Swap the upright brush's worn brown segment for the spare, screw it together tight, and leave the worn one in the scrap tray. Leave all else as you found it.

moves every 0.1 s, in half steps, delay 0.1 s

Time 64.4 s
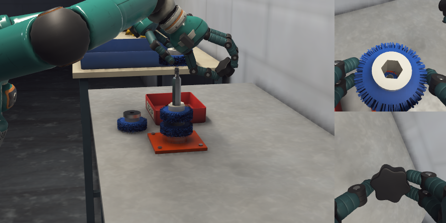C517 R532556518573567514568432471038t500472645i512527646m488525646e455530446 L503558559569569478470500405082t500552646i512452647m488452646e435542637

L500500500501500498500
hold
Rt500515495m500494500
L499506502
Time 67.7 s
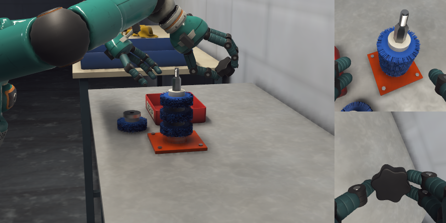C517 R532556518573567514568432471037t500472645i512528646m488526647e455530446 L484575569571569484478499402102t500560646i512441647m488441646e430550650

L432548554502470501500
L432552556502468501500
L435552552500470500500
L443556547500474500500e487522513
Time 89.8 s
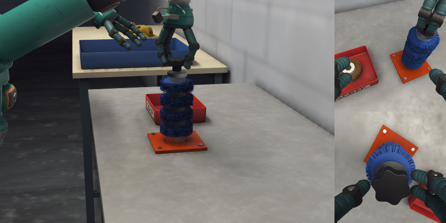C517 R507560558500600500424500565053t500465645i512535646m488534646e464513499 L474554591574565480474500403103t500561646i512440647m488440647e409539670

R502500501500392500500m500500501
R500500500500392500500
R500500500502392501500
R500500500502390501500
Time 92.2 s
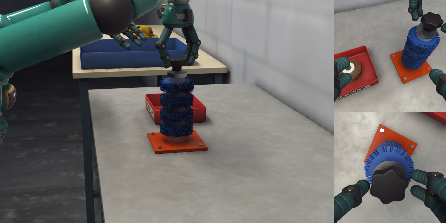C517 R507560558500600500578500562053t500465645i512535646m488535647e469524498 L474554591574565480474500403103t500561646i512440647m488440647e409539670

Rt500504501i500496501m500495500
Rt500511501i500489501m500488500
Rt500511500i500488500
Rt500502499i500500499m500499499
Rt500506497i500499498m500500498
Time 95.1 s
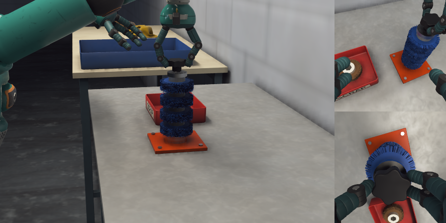C517 R507560559500600500401500515040t500471645i512529646m488527646e465515498 L474554591574564480474500403103t500561646i512440647m488440647e409539670

R501502498498610499500
R501502498498610499500
R500502500498610499500e490484505
R500502500498612499500
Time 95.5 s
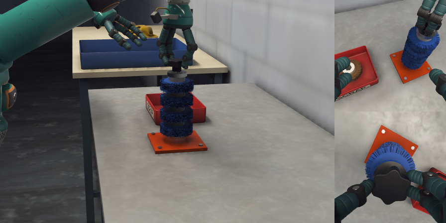C517 R507560558500600500444500583040t500471645i512529646m488527646e464512499 L474554591574565480474500403103t500561646i512440647m488440647e409539670

R502502501498610499500
R502502501498602499500
R502502501501566498500
hold
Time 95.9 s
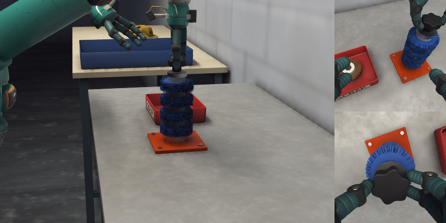C517 R507560559499600500511500599040t500471645i512529646m488526646e462509500 L474554591574564480474500403103t500561646i512440647m488440647e409539670

hold
hold
R502502501497496501500t500507498i500495499m500495499
Rt500501500i500500501m500500501
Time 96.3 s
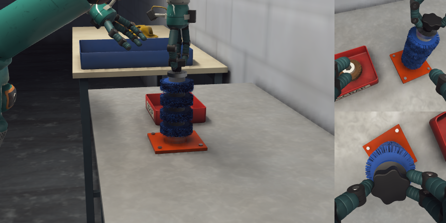C517 R507560559500600501531499595040t500470645i512528646m488526646e462509499 L474554591574564480474500403103t500561646i512440647m488440647e409539670

R502502501500494500500t500498500i500502500m500502500
R501502498500486500500t500498500i500503500m500503500
R501502498500450500500t500497500i500504500m500504500
R502502501502412501500t500496500i500505500m500507500
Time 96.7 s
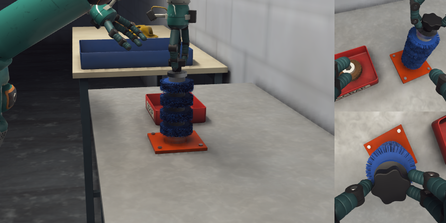C517 R507561558500600500521500598045t500468646i512531646m488528646e462509500 L474554591574565480474500403103t500561646i512440647m488440647e409539670

R499500502502394501500
R500498500500392500500i500502500e504508499
R500500500500390500500
R499500502500390500500
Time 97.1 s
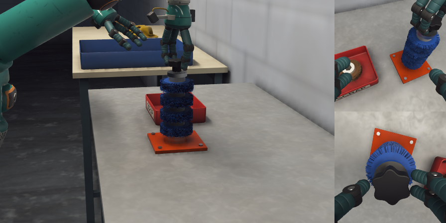C517 R507561558500600500448500585053t500464646i512535646m488534646e464512499 L474554591574565480474500403103t500561646i512440647m488440647e409539670

R500500500501390503500
R500500500501392503500
R500500500500390500500
R500498500500390500500e503506499
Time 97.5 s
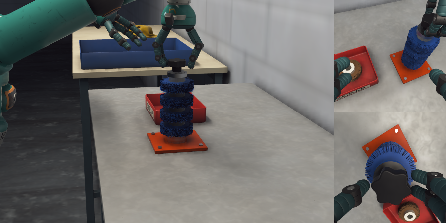C517 R507561559500600500402500522054t500464646i512535646m488535646e465515498 L474554591574565480474500403103t500561646i512440647m488440647e409539670

R500500500502390501500
R500500500502390501500
R500500500500390500500
R500500500500390500500
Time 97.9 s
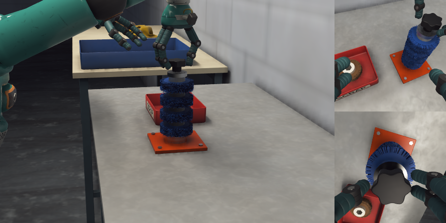C517 R507561558500600500417500444054t500464646i512535646m488535646e466517498 L474554591574565480474500403103t500561646i512440647m488440647e409539670

R499500502500390500500
R500500500500392500500e503506499
R500500500500390500500
R500500500502390501500
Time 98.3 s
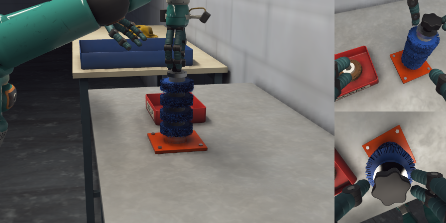C517 R507561559500600500483500401054t500464646i512535646m488535646e467519498 L474554591574564480474500403103t500561646i512440647m488440647e409539670

R500500500501390503500
R500500500499390502500
R500500500500390500500
R500500500502390501500e502502501
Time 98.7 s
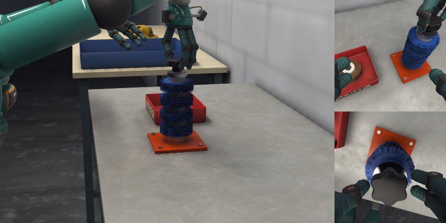C517 R507561558500600500560500420054t500464646i512535646m488535646e468521498 L474554591574565480474500403103t500561646i512440647m488440647e409539670

R500500500500392500500
R500500500500392500500
R500500500500390500500
R500500500502388501500
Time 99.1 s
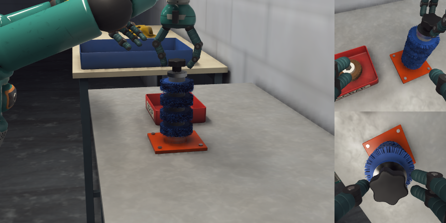C517 R507561558500600500599500487054t500464646i512535646m488535646e469523498 L474554591574565480474500403103t500561646i512440647m488440647e409539670

R499500502502390501500
R500500500500398500500
R500500500500436500500
R500500500500476500500
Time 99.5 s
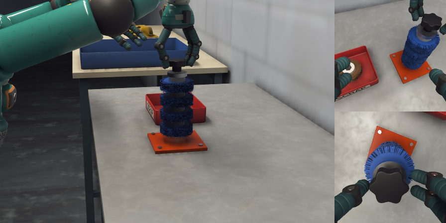C517 R507561558500600500581500558054t500464646i512535646m488535646e470525498 L474554591574565480474500403103t500561646i512440647m488440647e409539670

hold
hold
Rt500504500i500496500m500496500
Rt500512500i500488500m500488500
Rt500504499i500498500m500498500
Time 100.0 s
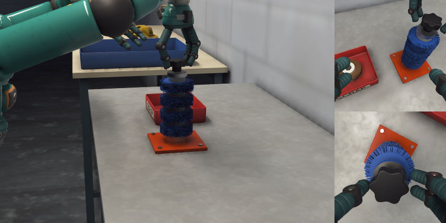C517 R507561558500600500578500562051t500466646i512533646m488533646e470525498 L474554591574565480474500403103t500561646i512440647m488440647e409539670

Rt500508498i500495499m500495499
Rt500512496i500495498m500495498
Rt500513496i500493498m500492498
R502500501500508500500t500516496i500491498m500491498
R501500503500546500500
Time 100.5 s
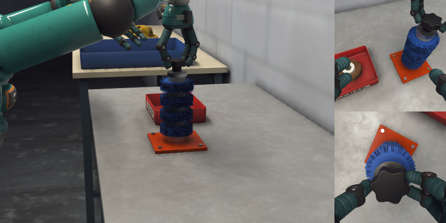C517 R507561558500600500578500562041t500470645i512527645m488527645e470525498 L474554591574565480474500403103t500561646i512440647m488440647e409539670

R503498503500586500500e495486503
R503498503500606500500i500492499m500492499
R501500503500612500500
R503500503501610498500i500493499
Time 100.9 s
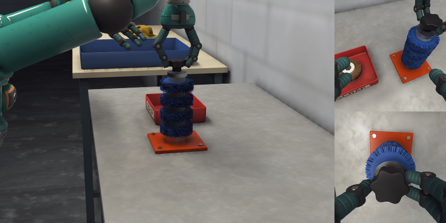C517 R507561558500600500599500515040t500470645i512526645m488526645e469523498 L474554591574565480474500403103t500561646i512440647m488440647e409539670

R503500503499612497500
R504500501500612500500
R504500501500614500500
R504500501500614500500
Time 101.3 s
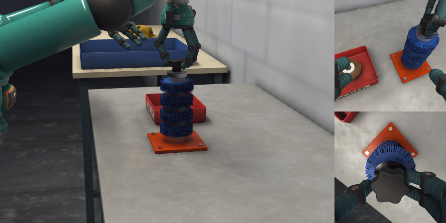C517 R506561558500600500580500439040t500470645i512526646m488527646e469522498 L474554591574564480474500403103t500561646i512440647m488440647e409539670

R506500502501612498500
R506500502501612498500e494484500
R504502499498614499500
R504502499500614500500
